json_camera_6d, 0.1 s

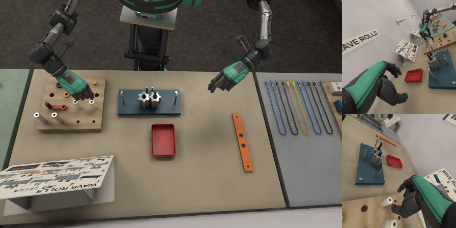R -358 -82 847, -1 45 89, 83 50 -25, 23, tips 15 20 124, 15 73 126, 6 43 74, -10 40 66, -22 39 60. L 188 -111 824, -44 59 68, 68 -28 68, 53, tips 15 -13 124, 24 -81 126, 7 -80 126, -10 -40 66, -22 -39 60. Base. Camera 924, 9 -40 -91
{"right": {"position": [-0.358, -0.082, 0.847], "rotation": [0.558, -0.738, 0.378, 0.830, 0.500, -0.249], "gripper": 0.023, "thumb": [0.015, 0.020, 0.124], "index": [0.015, 0.073, 0.126], "middle": [0.006, 0.043, 0.074], "ring": [-0.010, 0.040, 0.066], "little": [-0.022, 0.039, 0.060]}, "left": {"position": [0.188, -0.111, 0.824], "rotation": [-0.589, -0.759, 0.276, 0.678, -0.280, 0.679], "gripper": 0.053, "thumb": [0.015, -0.013, 0.124], "index": [0.024, -0.081, 0.126], "middle": [0.007, -0.080, 0.126], "ring": [-0.010, -0.040, 0.066], "little": [-0.022, -0.039, 0.060]}, "base": [0.000, 0.000, 0.000]}

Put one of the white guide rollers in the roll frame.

{"right": {"position": [-0.354, -0.074, 0.858], "rotation": [0.565, -0.732, 0.380, 0.825, 0.510, -0.245], "gripper": 0.023, "thumb": [0.015, 0.020, 0.124], "index": [0.015, 0.073, 0.126], "middle": [0.006, 0.043, 0.074], "ring": [-0.010, 0.040, 0.065], "little": [-0.021, 0.039, 0.059]}, "left": {"position": [0.222, -0.122, 0.841], "rotation": [-0.540, -0.787, 0.298, 0.690, -0.211, 0.693], "gripper": 0.053, "thumb": [0.015, -0.013, 0.124], "index": [0.024, -0.081, 0.126], "middle": [0.007, -0.080, 0.126], "ring": [-0.010, -0.040, 0.066], "little": [-0.022, -0.039, 0.060]}, "base": [0.000, 0.000, 0.000]}
